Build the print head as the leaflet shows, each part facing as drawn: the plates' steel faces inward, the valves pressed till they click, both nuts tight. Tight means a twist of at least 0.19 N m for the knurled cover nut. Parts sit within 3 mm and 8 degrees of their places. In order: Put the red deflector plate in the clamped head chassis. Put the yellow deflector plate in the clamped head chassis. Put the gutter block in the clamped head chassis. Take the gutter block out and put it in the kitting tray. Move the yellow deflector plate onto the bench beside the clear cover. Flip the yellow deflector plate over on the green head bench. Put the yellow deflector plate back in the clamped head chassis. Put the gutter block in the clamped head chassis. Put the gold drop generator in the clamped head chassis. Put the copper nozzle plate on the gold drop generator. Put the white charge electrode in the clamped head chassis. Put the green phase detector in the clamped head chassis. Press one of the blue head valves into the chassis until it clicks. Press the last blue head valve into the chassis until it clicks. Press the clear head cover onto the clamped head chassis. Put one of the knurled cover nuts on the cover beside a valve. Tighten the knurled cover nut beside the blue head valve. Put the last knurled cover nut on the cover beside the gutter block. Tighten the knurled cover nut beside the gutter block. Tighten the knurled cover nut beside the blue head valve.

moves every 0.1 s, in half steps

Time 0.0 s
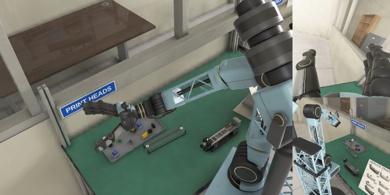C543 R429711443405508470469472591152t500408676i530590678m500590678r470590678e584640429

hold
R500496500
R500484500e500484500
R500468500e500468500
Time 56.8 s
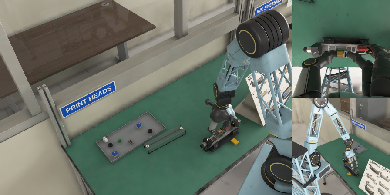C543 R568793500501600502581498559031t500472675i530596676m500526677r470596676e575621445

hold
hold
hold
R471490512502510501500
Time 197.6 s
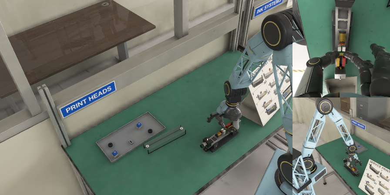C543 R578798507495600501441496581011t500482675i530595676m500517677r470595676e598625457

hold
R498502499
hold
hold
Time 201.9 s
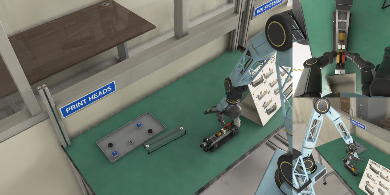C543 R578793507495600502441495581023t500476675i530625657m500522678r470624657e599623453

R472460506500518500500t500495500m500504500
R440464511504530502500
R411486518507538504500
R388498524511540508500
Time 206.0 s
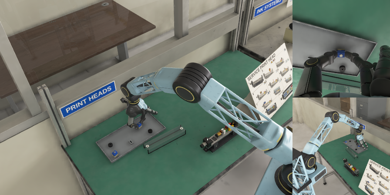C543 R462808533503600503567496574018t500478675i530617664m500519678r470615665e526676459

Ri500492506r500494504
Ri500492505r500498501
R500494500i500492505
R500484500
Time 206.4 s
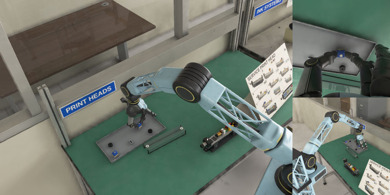C543 R462808533503600503567496574018t500478675i530606671m500519678r470603673e526676459

R500470500i500493504
R501464498
R500474500
R500490500
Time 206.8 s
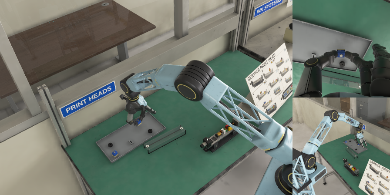C543 R462802533503600503567496575018t500478675i530600674m500519678r470603674e528673458

Ri500498501r500505497
hold
R503494499
R508466498500492500500
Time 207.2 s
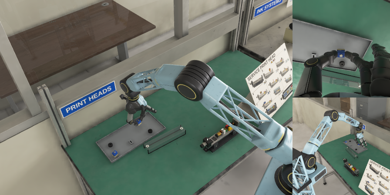C543 R462801533503600503567496575018t500478675i530599675m500519678r470607671e528673458

R517434493500484500500
R539418482503476504500e532428456
R560424473503470506500e543412441
R571436465507468508500e556406442
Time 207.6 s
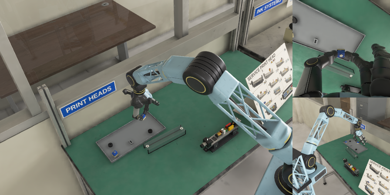C543 R469787529499600505553496585018t500478675i530599675m500519678r470607671e535658450

R577450466511470508500e558412438
R581462464513470509500e554422429
R589468457517466511500e558424422
R604472454518462509500e568424423
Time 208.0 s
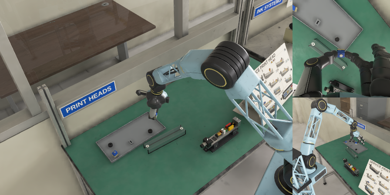C543 R489777520487598516529488595017t500478675i530599675m500519678r470607671e548640436

R615476450513462505500e581430446
R615484450510462498500e589438468
R614492452506462492500e591446483
R610496450504462488500
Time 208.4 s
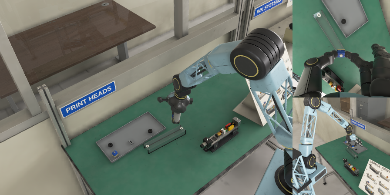C543 R514774510483597519501481598017t500478675i530599675m500519678r470607671e567626428

R610502452499462486500
R611508453493462483500
R610516455488460480500
R608524455486460479500
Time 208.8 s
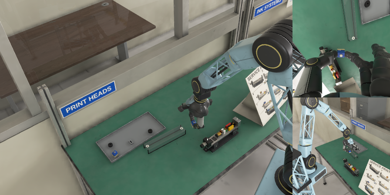C543 R538776499490599511470486594017t500478675i530599675m500519678r470607671e582620427

R603538455485458481500
R596548460487456486500
R566556474493464492500
R534556487497476496500
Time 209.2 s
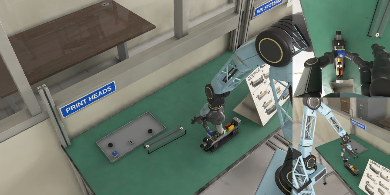C543 R555787492496600503444495583017t500478675i530599675m500519678r470607671e585620432

R513536493498488499500
R505512498498496499500
hold
hold
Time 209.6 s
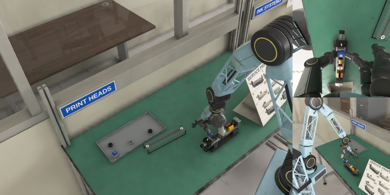C543 R556790491496600502441496581017t500478675i530599675m500519678r470607671e583621436

hold
hold
hold
R498516499
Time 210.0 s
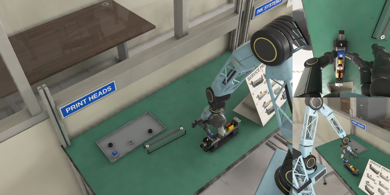C543 R556790491496600503441496581017t500478675i530599675m500519678r470607671e583621436

R496528498502500501500
R496530498
R498522499
R500514500
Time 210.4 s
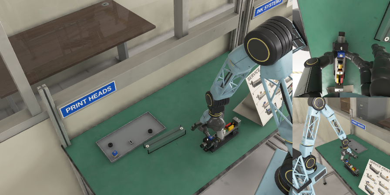C543 R555795491496600503441495581017t500478675i530599675m500519678r470607671e580624440

R500510500
R500504500
R499502502
R499502502
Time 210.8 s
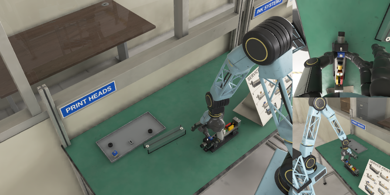C543 R555797491496600503441495581017t500478675i530599675m500519678r470607671e579625441

R501502498
hold
R503502499
R502502501
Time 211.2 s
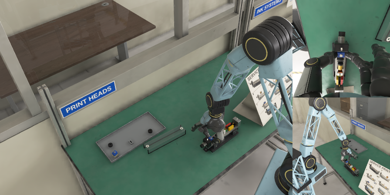C543 R555797491496600503441495581017t500478675i530599675m500519678r470607671e579625441

R501502503
hold
R499500502
hold
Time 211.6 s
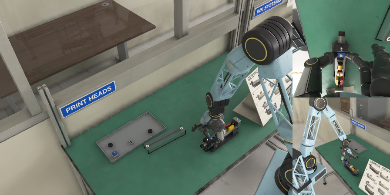C543 R555798491496600503441495581017t500478675i530599675m500518678r470607671e579625442

R498502499
R498504499
R500506500
hold
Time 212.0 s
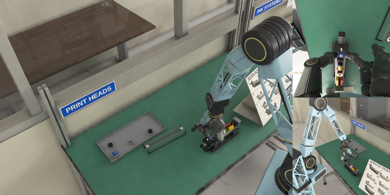C543 R555798491496600503441495581017t500478675i530599675m500519677r470607671e579625442

hold
Rt500525489i500499500m500463481
R500504500t500526488m500461479
Ri500498500
R500506500i500497501
R500510500
R500514500
